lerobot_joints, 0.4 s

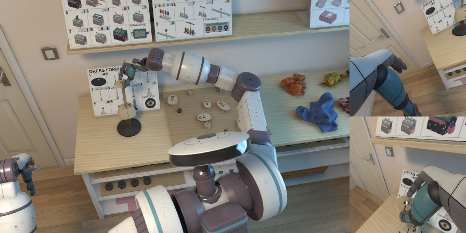R joints 125 28 -82 86 76 -54 71, 880 95 1170, -2 56 -83, 100 6 3, 26, tips 21 25 153, 22 88 155, 9 55 79. L joints 27 60 46 120 72 -103 7, 503 597 1106, 0 0 -100, -100 0 0, 119, tips 22 14 152, 30 -130 154, 6 -130 154. Torso joints 410. Base. Camera -305 301 2150, 63 -27 -73, -38 -92 1
{"right_j1.pos": 124.6, "right_j2.pos": 28.3, "right_j3.pos": -82.3, "right_j4.pos": 86.3, "right_j5.pos": 76.0, "right_j6.pos": -53.5, "right_j7.pos": 70.9, "right_grip.pos": 22, "right_thumb_x.pos": 21.2, "right_thumb_y.pos": 25.1, "right_thumb_z.pos": 153.3, "right_index_x.pos": 22.1, "right_index_y.pos": 88.2, "right_index_z.pos": 154.7, "right_middle_x.pos": 9.1, "right_middle_y.pos": 55.3, "right_middle_z.pos": 79.2, "left_j1.pos": 27.2, "left_j2.pos": 60.3, "left_j3.pos": 45.8, "left_j4.pos": 119.8, "left_j5.pos": 71.5, "left_j6.pos": -103.1, "left_j7.pos": 7.4, "left_grip.pos": 100, "left_thumb_x.pos": 21.5, "left_thumb_y.pos": 13.7, "left_thumb_z.pos": 151.9, "left_index_x.pos": 29.9, "left_index_y.pos": -129.7, "left_index_z.pos": 153.6, "left_middle_x.pos": 5.8, "left_middle_y.pos": -130.2, "left_middle_z.pos": 154.5, "t1.pos": 410.3, "forward.pos": 0.0, "left.pos": 0.0, "turn_left.pos": 0.0}

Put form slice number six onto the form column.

{"right_j1.pos": 118.0, "right_j2.pos": 29.4, "right_j3.pos": -85.5, "right_j4.pos": 88.6, "right_j5.pos": 68.7, "right_j6.pos": -47.4, "right_j7.pos": 74.2, "right_grip.pos": 9, "right_thumb_x.pos": 22.4, "right_thumb_y.pos": 39.8, "right_thumb_z.pos": 151.0, "right_index_x.pos": 24.1, "right_index_y.pos": 73.4, "right_index_z.pos": 151.8, "right_middle_x.pos": 9.1, "right_middle_y.pos": 54.9, "right_middle_z.pos": 79.3, "left_j1.pos": 27.0, "left_j2.pos": 60.2, "left_j3.pos": 45.9, "left_j4.pos": 119.9, "left_j5.pos": 71.4, "left_j6.pos": -103.0, "left_j7.pos": 7.3, "left_grip.pos": 100, "left_thumb_x.pos": 21.5, "left_thumb_y.pos": 13.7, "left_thumb_z.pos": 151.9, "left_index_x.pos": 29.9, "left_index_y.pos": -129.7, "left_index_z.pos": 153.6, "left_middle_x.pos": 5.8, "left_middle_y.pos": -130.2, "left_middle_z.pos": 154.5, "t1.pos": 411.5, "forward.pos": 0.0, "left.pos": 0.0, "turn_left.pos": 0.0}
